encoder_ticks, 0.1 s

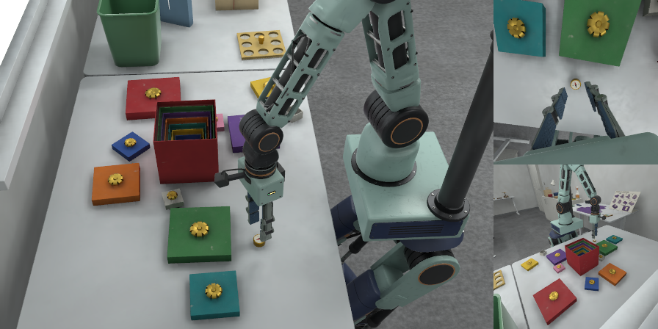R joints -13 11 8 137 -3 32 -1, 326 112 868, 0 0 -100, 42 -91 0, 45. Torso joints 305. Base. Camera 390 899 1857, -3 -70 -71, -100 5 0
1902,2176,2141,3607,2018,2413,2031,45,305,0,0,2048

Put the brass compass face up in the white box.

1897,2217,2135,3617,2004,2361,2042,45,305,0,0,2048
